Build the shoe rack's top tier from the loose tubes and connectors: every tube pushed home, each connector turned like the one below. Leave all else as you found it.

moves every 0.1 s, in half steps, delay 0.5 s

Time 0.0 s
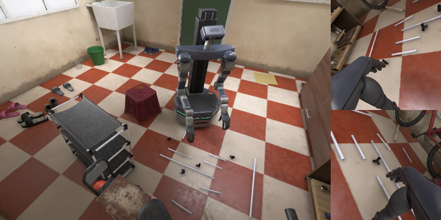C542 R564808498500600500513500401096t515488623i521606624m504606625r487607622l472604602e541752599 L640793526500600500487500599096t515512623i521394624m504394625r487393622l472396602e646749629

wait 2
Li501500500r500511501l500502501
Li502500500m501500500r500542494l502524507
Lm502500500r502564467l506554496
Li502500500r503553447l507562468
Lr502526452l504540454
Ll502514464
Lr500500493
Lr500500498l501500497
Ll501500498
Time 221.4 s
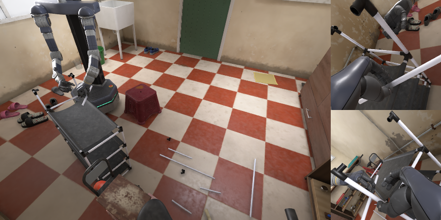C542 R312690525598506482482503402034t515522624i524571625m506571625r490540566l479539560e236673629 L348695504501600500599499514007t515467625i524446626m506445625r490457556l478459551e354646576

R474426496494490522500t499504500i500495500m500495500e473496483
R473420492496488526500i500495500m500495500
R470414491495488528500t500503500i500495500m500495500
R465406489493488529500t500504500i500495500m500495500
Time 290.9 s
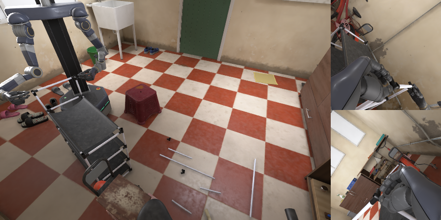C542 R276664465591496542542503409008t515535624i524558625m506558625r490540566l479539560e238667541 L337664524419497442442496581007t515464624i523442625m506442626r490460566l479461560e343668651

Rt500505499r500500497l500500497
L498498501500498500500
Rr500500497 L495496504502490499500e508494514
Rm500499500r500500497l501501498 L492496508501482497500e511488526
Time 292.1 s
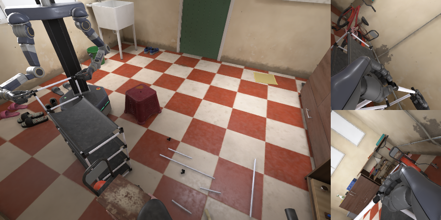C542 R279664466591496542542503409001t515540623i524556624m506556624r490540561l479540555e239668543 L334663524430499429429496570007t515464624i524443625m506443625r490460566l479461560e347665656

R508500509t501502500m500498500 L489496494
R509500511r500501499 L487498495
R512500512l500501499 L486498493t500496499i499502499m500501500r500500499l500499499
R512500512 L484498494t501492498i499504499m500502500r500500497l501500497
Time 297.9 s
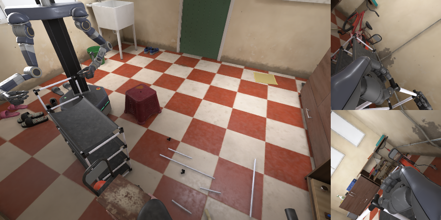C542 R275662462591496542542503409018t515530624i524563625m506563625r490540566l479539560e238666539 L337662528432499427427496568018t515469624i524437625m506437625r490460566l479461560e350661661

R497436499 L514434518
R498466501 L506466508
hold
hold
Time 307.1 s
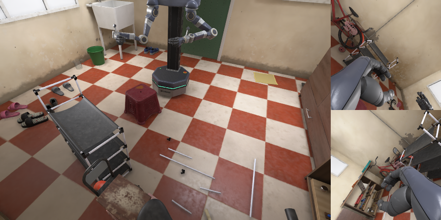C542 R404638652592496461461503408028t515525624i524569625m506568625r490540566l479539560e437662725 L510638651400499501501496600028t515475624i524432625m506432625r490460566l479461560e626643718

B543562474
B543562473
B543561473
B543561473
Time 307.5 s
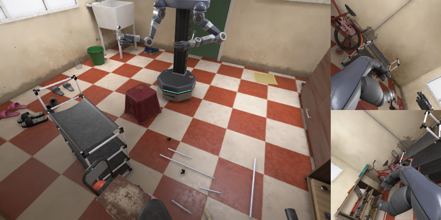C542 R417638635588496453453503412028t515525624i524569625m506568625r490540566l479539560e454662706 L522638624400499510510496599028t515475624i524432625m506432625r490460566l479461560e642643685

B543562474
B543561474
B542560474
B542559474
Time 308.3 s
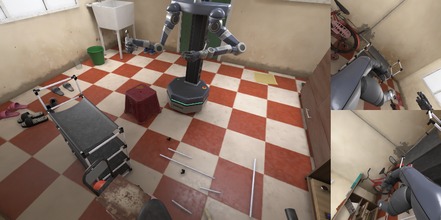C542 R436638599580496439440503420028t515525624i524569625m506568625r490540566l479539560e484662664 L538638571403499526526496597028t515475624i524432625m506432625r490460566l479461560e666643612

B537553477
B535551478
B534549479
B532547480
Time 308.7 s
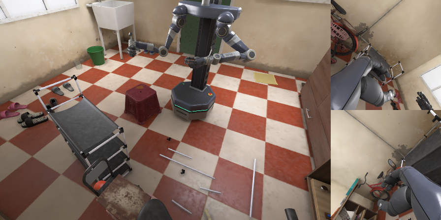C542 R442638581575496433434503425028t515525624i524569625m506568625r490540566l479539560e496662642 L542638545406499533533496594028t515475624i524432625m506432625r490460566l479461560e673643576

B531545481
B529543482
B528541482
B526538483
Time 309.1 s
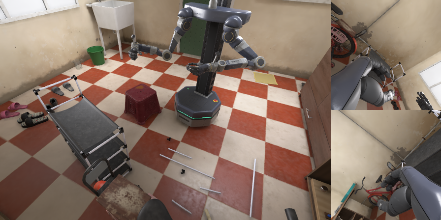C542 R447638564570496428428503430028t515525624i524569625m506568625r490540566l479539560e505662621 L544638522408499540540496592028t515475624i524432625m506432625r490460566l479461560e677643543

B524535485
B522532487
B520529488
B518526488
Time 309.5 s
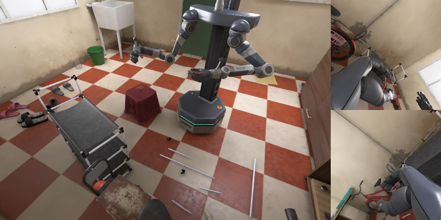C542 R451638550565496424424503435028t515525624i524569625m506568625r490540566l479539560e511662603 L545638502411499545545496589028t515475624i524432625m506432625r490460566l479461560e679643515

B515523490
B513520491
B511517493
B510514494
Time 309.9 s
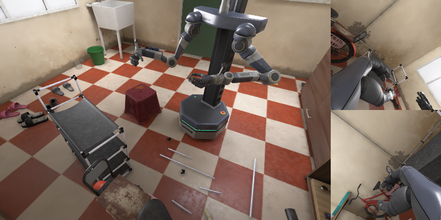C542 R453638538562496421421503438028t515525624i524569625m506568625r490540566l479539560e516662589 L545638486413499549549496587028t515475624i524432625m506432625r490460566l479461560e679643493

B507510496
B505507497
hold
hold
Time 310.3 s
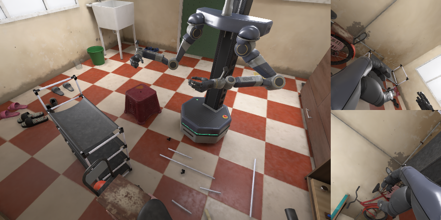C542 R454638531559496419419503441028t515525624i524569625m506568625r490540566l479539560e518662579 L544638475415499552552496585028t515475624i524432625m506432625r490460566l479461560e678643478

hold
hold
hold
hold
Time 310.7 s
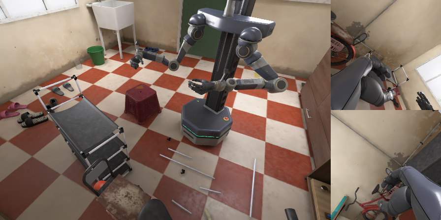C542 R454638527558496419419503442028t515525624i524569625m506568625r490540566l479539560e519662575 L544638470415499553553496585028t515475624i524432625m506432625r490460566l479461560e678643471

R503500501 L503500501
R501506502e500506500 L501506502e499506498
R501512502e500514500 L501512502e499514498
R501520502e500522500 L501520502e499522498
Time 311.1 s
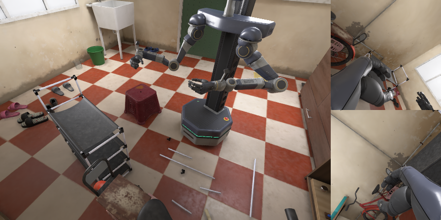C542 R454638527558496419419503442028t515525624i524569625m506568625r490540566l479539560e519662575 L544638471415499553553496584028t515475624i524432625m506432625r490460566l479461560e678643471

R503526501e500528500 L503526501e499528498
R503532501e499536498 L503534501e499534498
R502538499e499540498 L502540499e499540498
R500546500e500542500 L500546500e499546503
R501552502e501542502 L501550502e498550510
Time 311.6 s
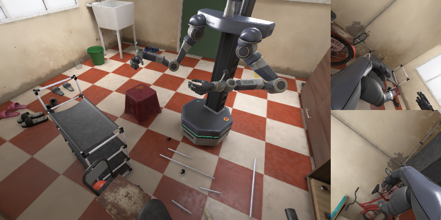C542 R454640527558496419419503442028t515525624i524569625m506568625r490540566l479539560e519664575 L544640471415499553553496584028t515475624i524432625m506432625r490460566l479461560e678645471

R501544502e501542502 L503546501e500544504
R503540501e500542500 L503542501e499542498
R503542501e500542500 L501542502e499542498
R500540500e500540500 L500538500e498540496
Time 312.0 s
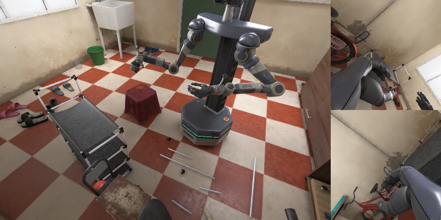C542 R454648527558496419419503442028t515525624i524569625m506568625r490540566l479539560e520671575 L544648470415499553553496585028t515475624i524432625m506432625r490460566l479461560e678652471

R500536500e497538499 L500538500e499540498
R501538502e500540500 L503540501e500540500
R503538501e500540500 L503540501e499540498
R503540501e500540500 L501540502e499540498
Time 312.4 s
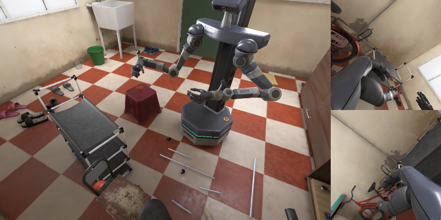C542 R454657527558496419419503442028t515525624i524569625m506568625r490540566l479539560e520681575 L544657470415499553553496585028t515475624i524432625m506432625r490460566l479461560e678662473

R500540500e500540500 L501538502e499540498
R500538500e498540501 L500538500e499540498
R501536502e499540498 L502536499e499540498
R501540502e499540498 L503540501e500542500
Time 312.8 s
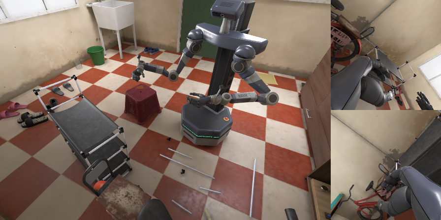C542 R454667527558496419419503442028t515525624i524569625m506568625r490540566l479539560e520690575 L544667471415499553553496584028t515475624i524432625m506432625r490460566l479461560e678672473

R503540501e500542500 L501540502e499540498
R502538499e500540500 L500540500e498540496
R500536500e500540500 L502538499e499538498
R501540502e500540500 L503540501e500542500
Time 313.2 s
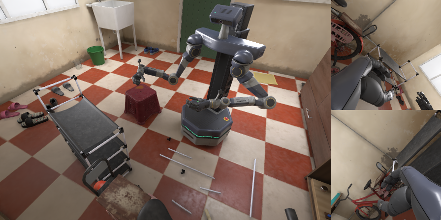C542 R454676527558496419419503442028t515525624i524569625m506568625r490540566l479539560e520698575 L544676471415499553553496585028t515475624i524432625m506432625r490460566l479461560e678680473

R501540502e500542500 L501540502e499542498
R502542499e500542500 L501542502e499542498
R502538499e500540500 L500540500e499540498
R501540502e500540500 L500540500e500540500
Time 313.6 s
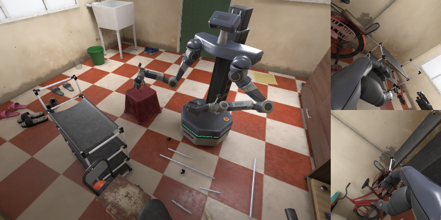C542 R454685527558496419419503442028t515525624i524569625m506568625r490540566l479539560e520708575 L544685471415499553553496585028t515475624i524432625m506432625r490460566l479461560e678689473

R501538502e500540500 L501538502e499540498
R501538502e500540500 L503538501e499540498
R502538499e500540500 L503538501e499540498
R500538500e500540500 L500538500e499540498
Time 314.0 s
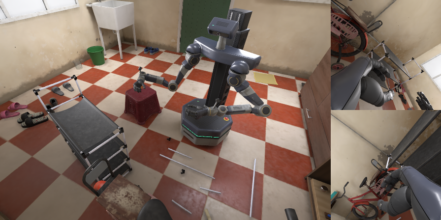C542 R454694527558496419419503442028t515525624i524569625m506568625r490540566l479539560e520717575 L544694471415499553553496584028t515475624i524432625m506432625r490460566l479461560e678698473

R501540502e500540500 L500540500e497542499
R501540502e500540500 L500542500e500542500
R502540499e500540500 L503540501e500540500
R502540499e500540500 L503540501e500540500
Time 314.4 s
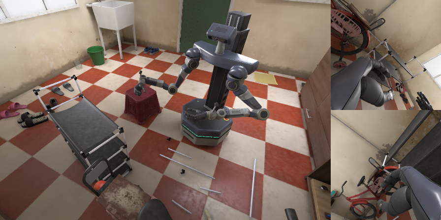C542 R454702527558496419419503442028t515525624i524569625m506568625r490540566l479539560e520725575 L544702471415499553553496584028t515475624i524432625m506432625r490460566l479461560e678707473

R501538502e500540500 L501538502e499540498
R501538502e500540500 L500538500e499540498
R500536500e499540498 L500536500e498538496
R500532500e497540499 L500532500e501534491
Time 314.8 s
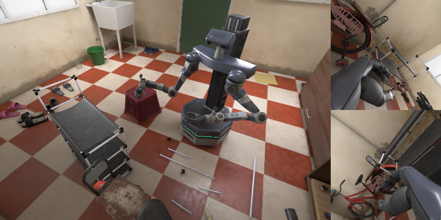C542 R454711527558496419419503442028t515525624i524569625m506568625r490540566l479539560e520734575 L544711470415499553553496585028t515475624i524432625m506432625r490460566l479461560e678716473

R500524500e497536499 L501524502e500528489
R503516501e498524501 L503516501e499520494
R503508501e500512500 L503510501e500510500
hold
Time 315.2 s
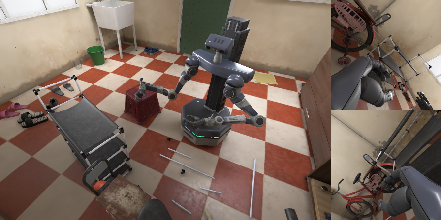C542 R454721527558496419419503442028t515525624i524569625m506568625r490540566l479539560e520743575 L544721471415499553553496584028t515475624i524432625m506432625r490460566l479461560e678725473

hold
hold
hold
hold
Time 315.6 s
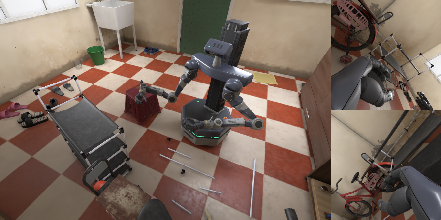C542 R454726527558496419419503442028t515525624i524569625m506568625r490540566l479539560e519751575 L544726470415499553553496585028t515475624i524432625m506432625r490460566l479461560e678731471

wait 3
Le498506505
Le499508507
L500500500e498510510
Le498510510
Le497512512
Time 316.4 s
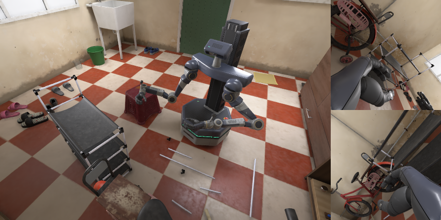C542 R454727527558496419419503442028t515525624i524569625m506568625r490540566l479539560e519751575 L544727471415499553553496585028t515475624i524432625m506432625r490460566l479461560e678732471

Le497520523
R512512493504498505500 L506508493498500494500e502502506
R538538477513494516500 L514524481488500483500e512478488
R559560464520492526500 L520538470483498475500e515480496
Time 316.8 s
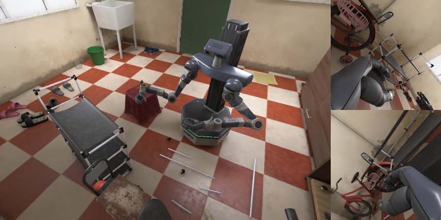C542 R454727527558496419419503442028t515525624i524569625m506568625r490540566l479539560e519751575 L544727471415499553553496584028t515475624i524432625m506432625r490460566l479461560e678733473

R566566461521492528500 L521544463483498470500e512488502
R566568461523492527500 L521546463482498468500e507494501
R565566459523492527500 L522546465480498469500
R565566459523490527500 L522544465481498471500
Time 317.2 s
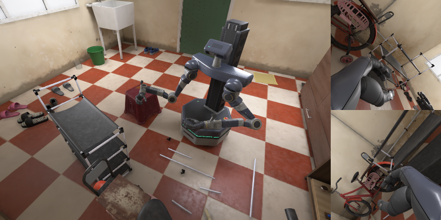C542 R455728527558498419419502442028t515525624i524569625m506568625r490540566l479539560e520751575 L544728470415501553553496585028t515475624i524432625m506432625r490460566l479461560e678735475

R566566461521490528500 L520544465481498471500
R566566461521492528500 L520544465481498471500
R565568459523492527500 L520544465483498470500
R565568459523492527500 L518544466482498468500
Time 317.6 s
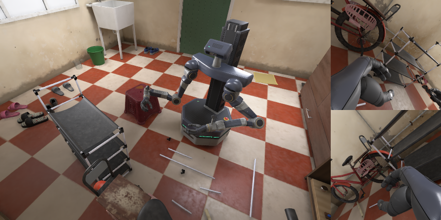C542 R467741520561519423422497437028t515525624i524569625m506568625r490540566l479539560e531757575 L548736464417522551552495585028t515475624i524432625m506432625r490460566l479461560e680731474

R568566460523492527500 L517546469481498471500
R568566460523490527500 L518546466481498471500e492490475
R567568458521490528500 L518544466481498471500e489486470
R567568458521492528500 L516544467481498471500e485496476
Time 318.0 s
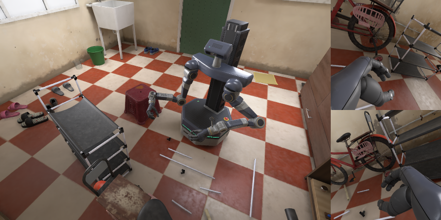C542 R483759510558547434429491431028t515525624i524569625m506568625r490540566l479539560e543761577 L553749455425550544549496587028t515475624i524432625m506432625r490460566l479461560e680730473

R568568460523492527500 L519546468481498471500e481502482
R568568460523492527500 L519546468481498471500e478504483
R569568458521492528500 L516546467482498468500e476506480
R569568458521492528500 L516546467482498468500e473504477
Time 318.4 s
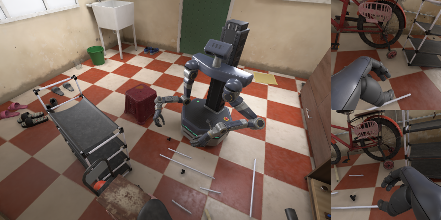C542 R498775502550569448436490424028t515525624i524569625m506568625r490540566l479539560e554763582 L558760447439571535547497588028t515475624i524432625m506432625r490460566l479461560e679729469

R568570460521492528500 L516546467481496471500e473504479
R570570459521492528500 L517546469481498471500e472514486
R569570458523492527500 L517546469481498471500e470520491
R567570458523492527500 L516548467481498471500
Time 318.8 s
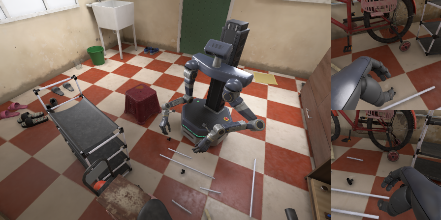C542 R510789494539584462442490419028t515525624i524569625m506568625r490540566l479539560e561763587 L562769440453585525545499589028t515475624i524432625m506432625r490460566l479461560e675729465

R567570458521492528500 L516548467480498469500
R556556467517494523500 L513538475485498476500
R526526485508498514500 L506518489493500488500
R505504496502500504500
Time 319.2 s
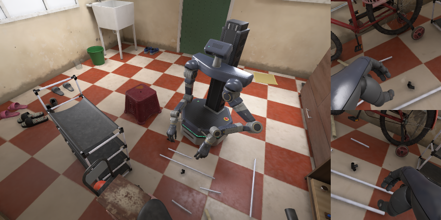C542 R525805486521595478450492414028t515525624i524569625m506568625r490540566l479539560e560763589 L567780432474596512543500590028t515475624i524432625m506432625r490460566l479461560e669730460

R498498501
hold
hold
hold
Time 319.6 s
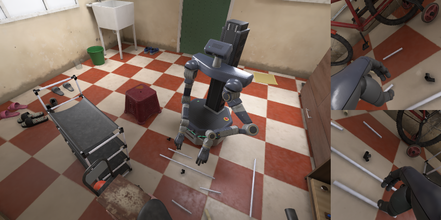C542 R540822477500600496457497410028t515525624i524569625m506568625r490540566l479539560e554763581 L572792423497600498542503591028t515475624i524432625m506432625r490460566l479461560e663733457

R498500501
L498498501
hold
hold
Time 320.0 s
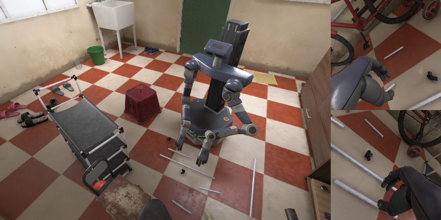C542 R541822477499600497458497410028t515525624i524569625m506568625r490540566l479539560e554763580 L572792423499600497543503590028t515475624i524432625m506432625r490460566l479461560e662733457

hold
hold
Re489498500
hold
R498498501e481498502
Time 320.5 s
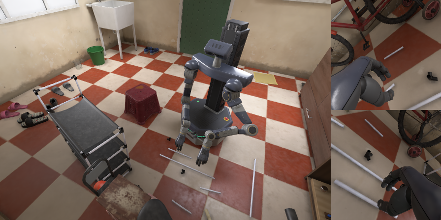C542 R540822477499600497457497410028t515525624i524569625m506568625r490540566l479539560e554763580 L572792423499600497543503590028t515475624i524432625m506432625r490460566l479461560e662733457

Re477498501
Re476498499
Re476496499
Re473496498
Re471494497
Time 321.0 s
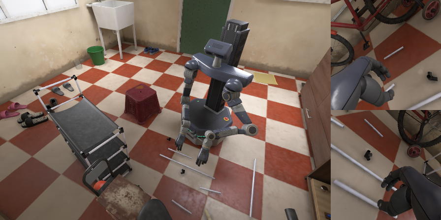C542 R540822477499600497457497410028t515525624i524569625m506568625r490540566l479539560e552762580 L572792423499600497543503590028t515475624i524432625m506432625r490460566l479461560e662733457

Re466492497
Re461490495
Re456488493
Re452486490
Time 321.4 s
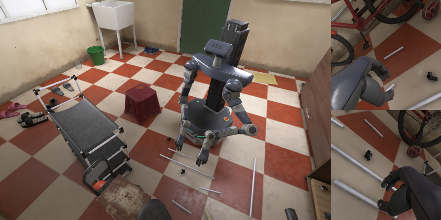C542 R540822477499600497457497410028t515525624i524569625m506568625r490540566l479539560e547762580 L572792423499600497543503590028t515475624i524432625m506432625r490460566l479461560e662733457

Re448482485
Re446476482
Re445472478
Re445470473
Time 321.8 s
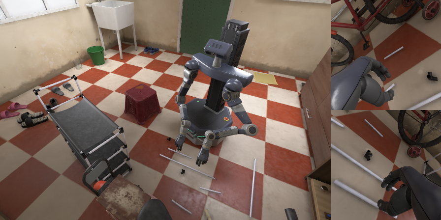C542 R540822477499600497457497410028t515525624i524569625m506568625r490540566l479539560e540760579 L572792423499600497543503590028t515475624i524432625m506432625r490460566l479461560e662733457

Re446466471
Re451462467
R500500500e454460463
R500528500e480478467
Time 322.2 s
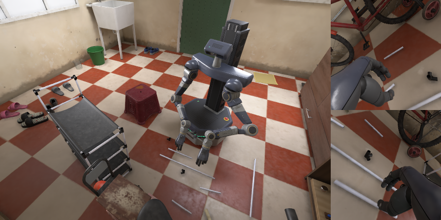C542 R540822477499600497457497410028t515525624i524569625m506568625r490540566l479539560e529756576 L572792423499600497543503590028t515475624i524432625m506432625r490460566l479461560e662733457

R499568498e514502477
R499580498e532516482
R500568500e532516484
R500552500
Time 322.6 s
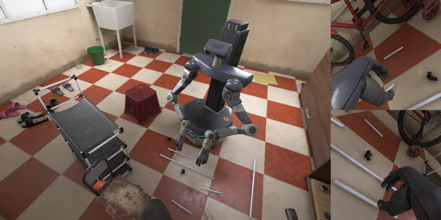C542 R540822477499600497457497410028t515525624i524569625m506568625r490540566l479539560e518749570 L572792423499600497543503590028t515475624i524432625m506432625r490460566l479461560e662733457

R500542500
R500530500
R500520500e506498484
R498508501500500500500e498494486
